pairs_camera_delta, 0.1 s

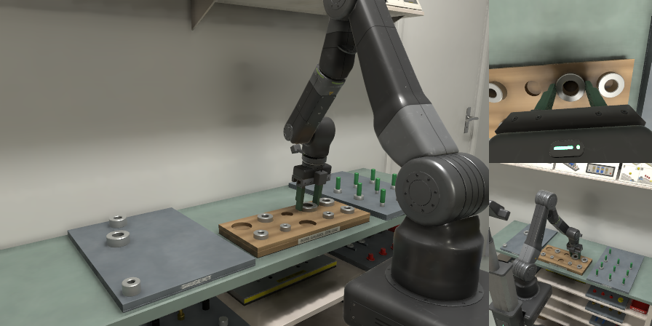R 186 121 1155, -7 94 33, 82 -13 56, 57. Base. Camera 420, 0 -97 -23

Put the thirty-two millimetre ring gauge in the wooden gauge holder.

position x=+0 y=+0 z=-1 grip=+15 | base forward=+0 left=+0 turn_left=+0.0
